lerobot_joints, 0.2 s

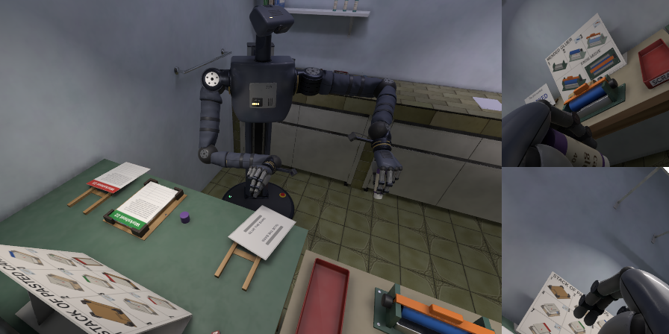R joints 33 9 -74 94 -72 -100 82, 552 -54 908, 81 -44 -38, 33 -17 93, 22, tips 15 28 124, 23 65 126, 7 65 126, -10 40 66, -21 39 59. L joints 78 81 -90 111 36 -26 56, 588 374 942, 43 -6 -90, -89 12 -44, 23, tips 15 -28 124, 24 -66 125, 6 -67 125, -10 -43 56, -22 -42 51. Torso joints 647. Base. Camera 1179 -99 1506, -79 3 -61, 4 100 1
{"right_j1.pos": 33.0, "right_j2.pos": 9.3, "right_j3.pos": -73.7, "right_j4.pos": 94.5, "right_j5.pos": -71.9, "right_j6.pos": -100.3, "right_j7.pos": 81.6, "right_grip.pos": 23, "right_thumb_x.pos": 14.8, "right_thumb_y.pos": 27.8, "right_thumb_z.pos": 124.5, "right_index_x.pos": 23.3, "right_index_y.pos": 64.9, "right_index_z.pos": 125.6, "right_middle_x.pos": 6.7, "right_middle_y.pos": 65.1, "right_middle_z.pos": 125.7, "right_ring_x.pos": -10.0, "right_ring_y.pos": 40.4, "right_ring_z.pos": 65.9, "right_little_x.pos": -21.3, "right_little_y.pos": 39.0, "right_little_z.pos": 59.3, "left_j1.pos": 77.6, "left_j2.pos": 81.1, "left_j3.pos": -89.8, "left_j4.pos": 110.5, "left_j5.pos": 35.6, "left_j6.pos": -26.5, "left_j7.pos": 55.6, "left_grip.pos": 24, "left_thumb_x.pos": 15.1, "left_thumb_y.pos": -28.2, "left_thumb_z.pos": 124.3, "left_index_x.pos": 24.0, "left_index_y.pos": -65.7, "left_index_z.pos": 124.9, "left_middle_x.pos": 6.3, "left_middle_y.pos": -66.7, "left_middle_z.pos": 125.3, "left_ring_x.pos": -10.1, "left_ring_y.pos": -43.4, "left_ring_z.pos": 55.6, "left_little_x.pos": -21.8, "left_little_y.pos": -41.5, "left_little_z.pos": 51.0, "t1.pos": 646.6, "forward.pos": 0.0, "left.pos": 0.0, "turn_left.pos": 0.0}

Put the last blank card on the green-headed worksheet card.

{"right_j1.pos": 33.0, "right_j2.pos": 9.4, "right_j3.pos": -73.7, "right_j4.pos": 94.6, "right_j5.pos": -71.9, "right_j6.pos": -100.3, "right_j7.pos": 81.7, "right_grip.pos": 23, "right_thumb_x.pos": 15.3, "right_thumb_y.pos": 27.6, "right_thumb_z.pos": 124.9, "right_index_x.pos": 23.3, "right_index_y.pos": 64.9, "right_index_z.pos": 125.6, "right_middle_x.pos": 6.6, "right_middle_y.pos": 65.2, "right_middle_z.pos": 125.7, "right_ring_x.pos": -10.0, "right_ring_y.pos": 40.4, "right_ring_z.pos": 65.7, "right_little_x.pos": -20.9, "right_little_y.pos": 39.0, "right_little_z.pos": 58.9, "left_j1.pos": 77.6, "left_j2.pos": 81.1, "left_j3.pos": -89.7, "left_j4.pos": 110.7, "left_j5.pos": 35.3, "left_j6.pos": -26.7, "left_j7.pos": 55.9, "left_grip.pos": 9, "left_thumb_x.pos": 16.0, "left_thumb_y.pos": -39.0, "left_thumb_z.pos": 121.5, "left_index_x.pos": 23.0, "left_index_y.pos": -61.3, "left_index_z.pos": 123.7, "left_middle_x.pos": 6.0, "left_middle_y.pos": -61.4, "left_middle_z.pos": 123.7, "left_ring_x.pos": -10.4, "left_ring_y.pos": -43.0, "left_ring_z.pos": 55.7, "left_little_x.pos": -21.4, "left_little_y.pos": -41.3, "left_little_z.pos": 51.3, "t1.pos": 646.6, "forward.pos": -7.5, "left.pos": -0.3, "turn_left.pos": 5.2}
